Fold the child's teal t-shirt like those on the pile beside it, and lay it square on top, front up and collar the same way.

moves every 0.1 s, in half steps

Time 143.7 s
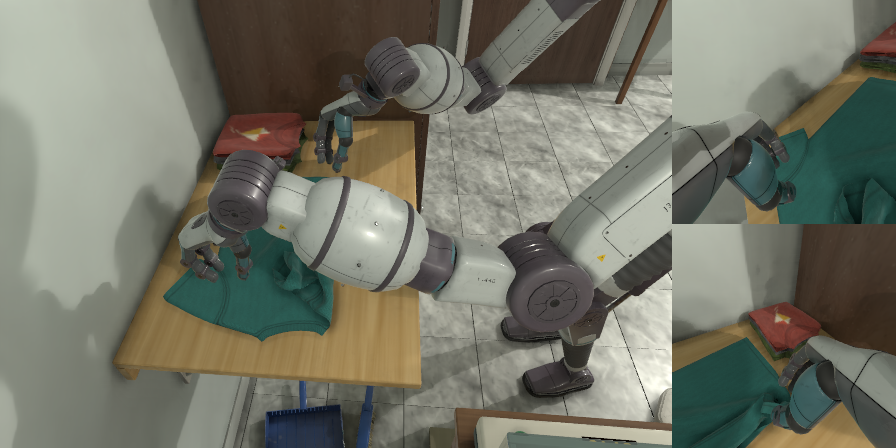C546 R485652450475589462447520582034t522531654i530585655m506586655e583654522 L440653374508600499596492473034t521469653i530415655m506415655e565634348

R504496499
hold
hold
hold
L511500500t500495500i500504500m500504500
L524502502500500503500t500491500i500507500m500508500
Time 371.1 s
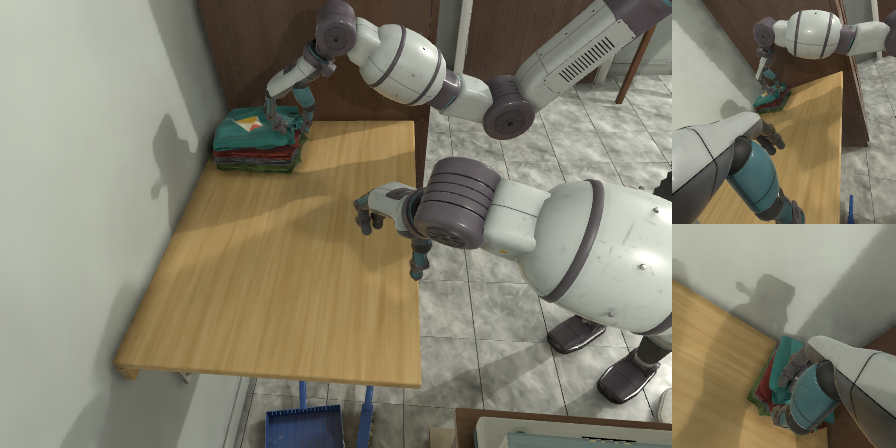C546 R463645475500600500401500516032t522532653i530584655m506584654e589646481 L514640372495600507554508416097t521501653i530384655m506384655e632598305

R500510500
R500510500
R500510500
R500510500
R500510500
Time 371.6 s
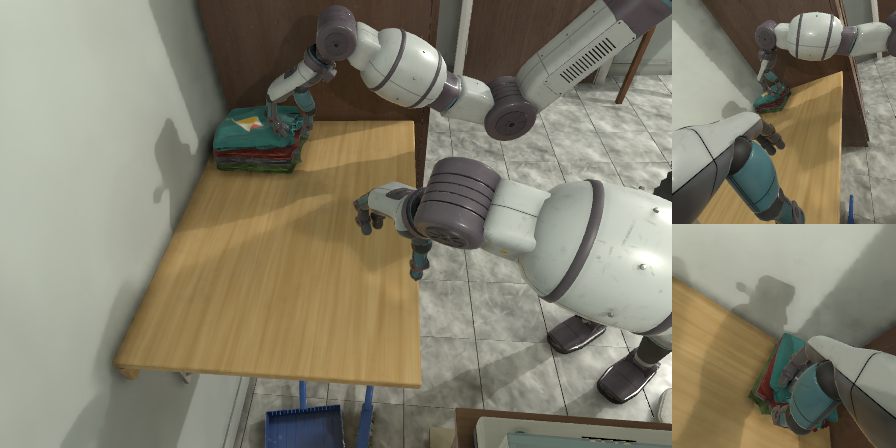C546 R463648475500600500401500516032t522532653i530584655m506584654e590646481 L514640372495600507554508416097t521501653i530384655m506384655e632598305

R500510500
R500512500
R500512500
R500512500
R500512500
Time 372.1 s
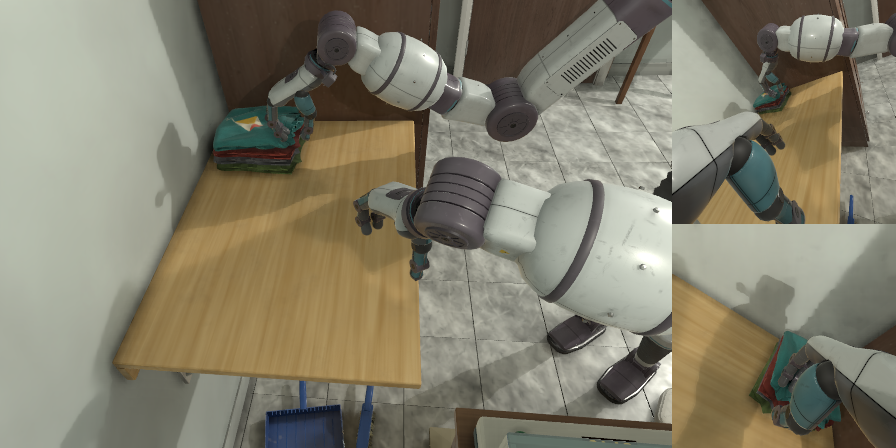C546 R463650475500600500401500516032t522532653i530584655m506584654e591647481 L514640372495600507554508416097t521501653i530384655m506384655e632598305

R500512500
R501512499
R501512499
R500510500
R500500500
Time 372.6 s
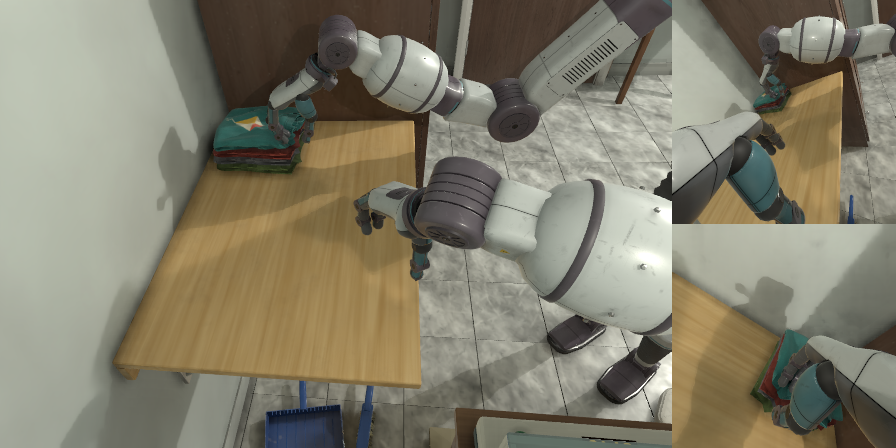C546 R463652475499600500401499516032t522532653i530584654m506584654e592648481 L514640372495600507554508416097t521501653i530384655m506384655e632598305

Rm501500501
hold
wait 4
Rm499500500
R499504499
R500504497
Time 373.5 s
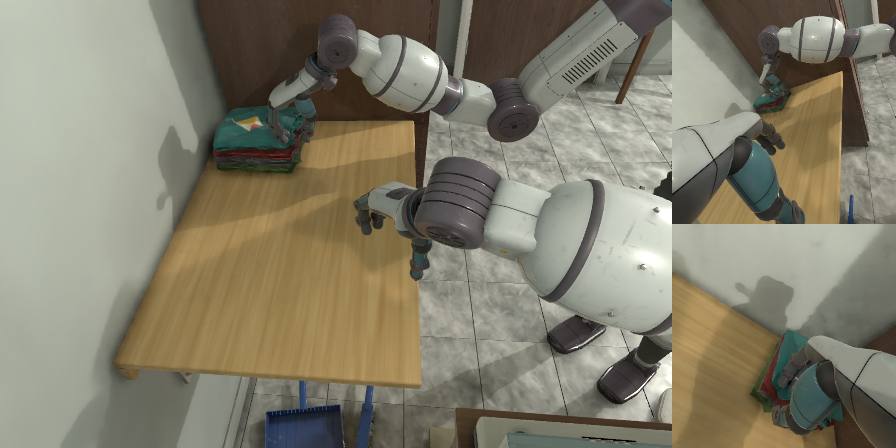C546 R463652475499600500401499516032t522531653i530584654m506584655e592648481 L514640372495600507554508416097t521501653i530384655m506384655e632598305

R500504494i499501501
R499504493
R500504492
R500504492
R500504492i501500500
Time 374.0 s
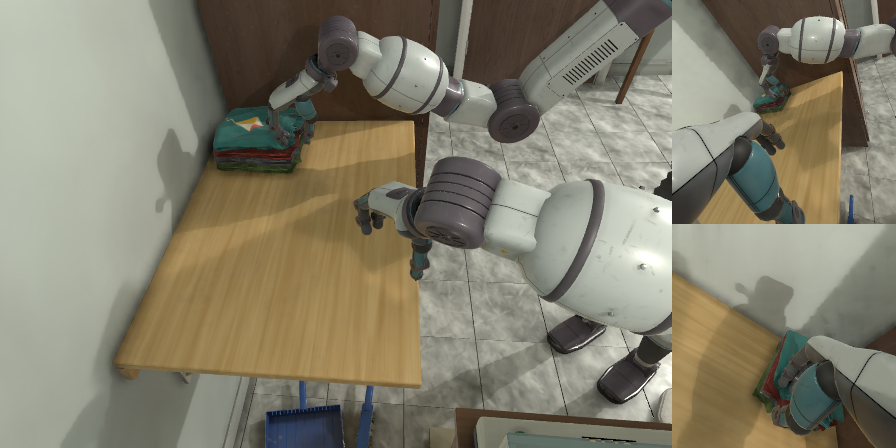C546 R463652473499600500401499516032t522531653i529585655m505584654e592648480 L514640372495600507554508416097t521501653i530384655m506384655e632598305

R497504491
R497504491i501500499m501500500
R500502492
R500502492
R500502492
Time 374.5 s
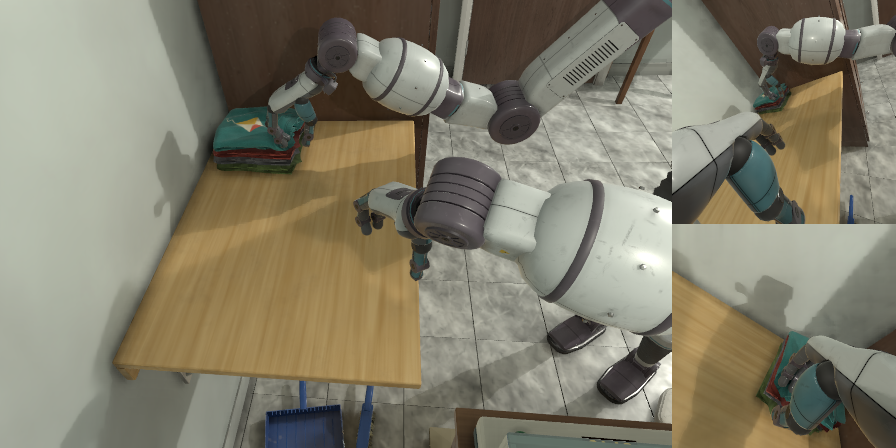C546 R463652472499600500401499516032t522531653i530584654m506584654e592648479 L514640372495600507554508416097t521501653i530384655m506384655e632598305

R499504493
R500504494
R500502494
R500502494
hold
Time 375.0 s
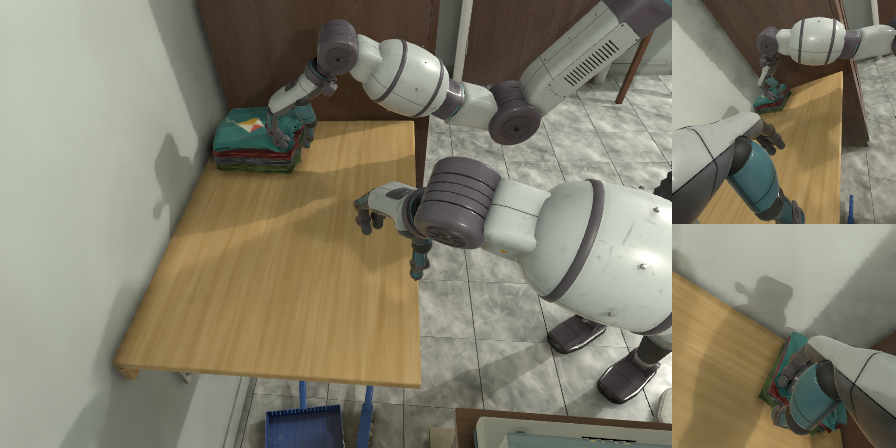C546 R463653470499600500401499516032t522531653i530584654m506584654e592648478 L514640372495600507554508416097t521501653i530384655m506384655e632598305

hold
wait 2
R500492500m499501501
R500482500
R499472499
R500470500t500498500i500502500m500502499
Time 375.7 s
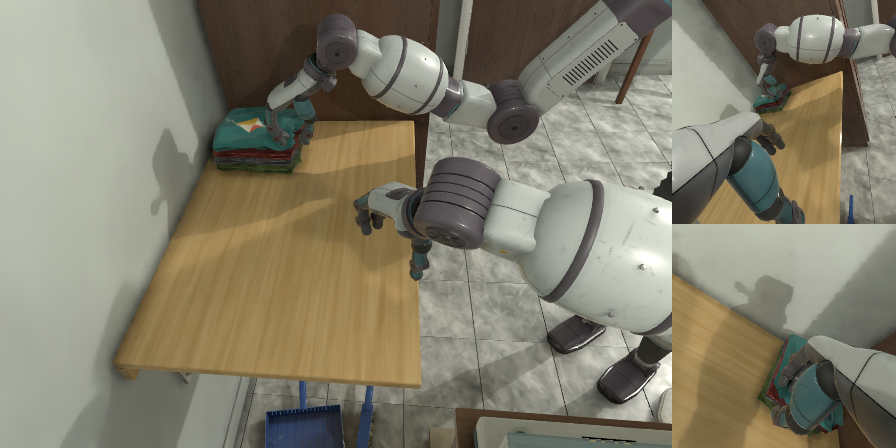C546 R463649470500600500401500516033t522531653i530585654m505585655e590647478 L514640372495600507554508416097t521501653i530384655m506384655e632598305

R501464501t500497500i500503500m501503499
R506462503t500498500i500501500m501501499
R510458502t500496500i500504500m500504500
R514460503t500498500i500502500m500502500
R518460504t500495500i500505500m500505500
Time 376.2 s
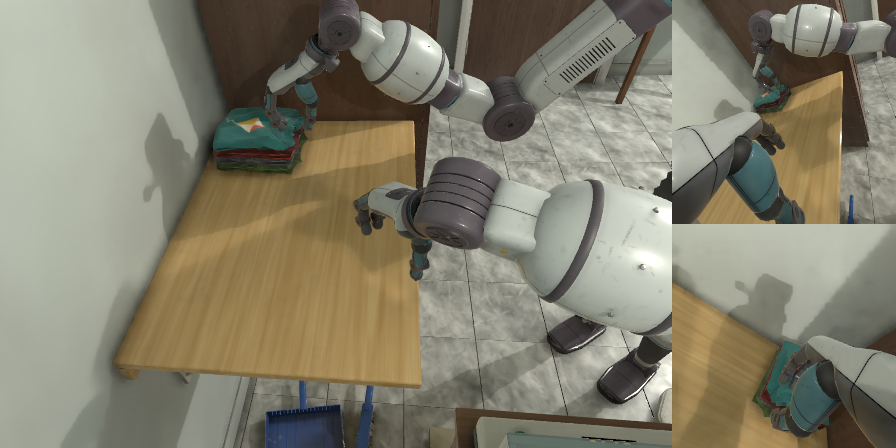C546 R466639471499600500401499516041t521527653i530589654m506589654e588645478 L514640372495600507554508416097t521501653i530384655m506384655e632598305

R523462506t500498500i500501500m500501500
R527466507t500496500i500504500m500504500
R531470506t500499500i500501500m500501500
R534474506t500495500i500505500m500505500
R537476506500500497500t500498500i500501500m500501500
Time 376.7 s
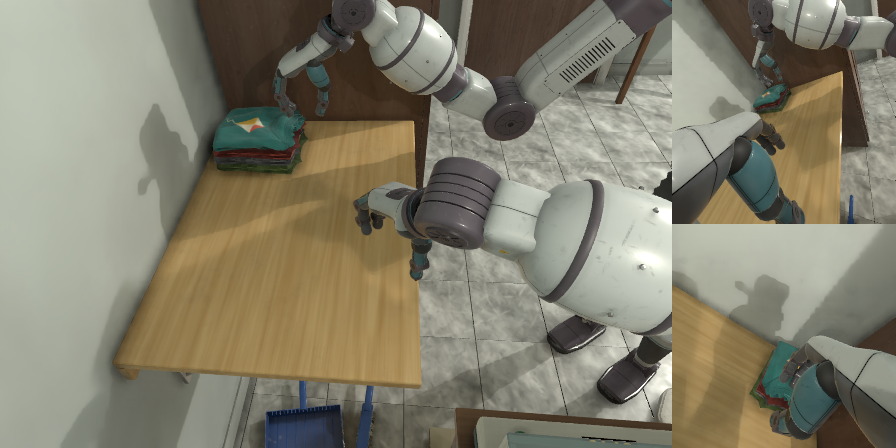C546 R473631472499600500401499516051t521523653i530594654m506594654e589646480 L514640372495600507554508416097t521501653i530384655m506384655e632598305

R535482507t500495500i500504500m500504500
R534484506t500499500i500501500m500501500
R534488506t500496500i500504500m500504500
R532488505t500499500i500501500m500501500
R528492503t500496500i500504500m500504500
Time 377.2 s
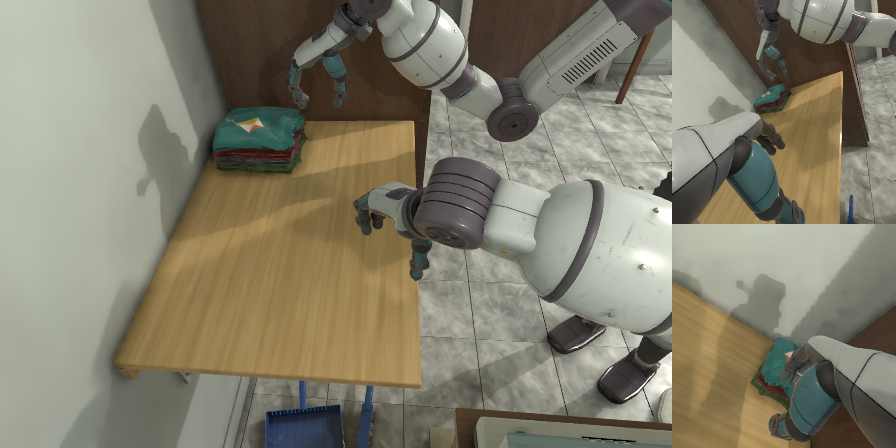C546 R482628474500600500401500516058t521519653i530597654m506597654e592648481 L514640372495600507554508416097t521501653i530384655m506384655e632598305

R523492503t500493500i500507500m500506500
R513496502t500491500i500509500m500509500
R506498500
hold
hold
hold
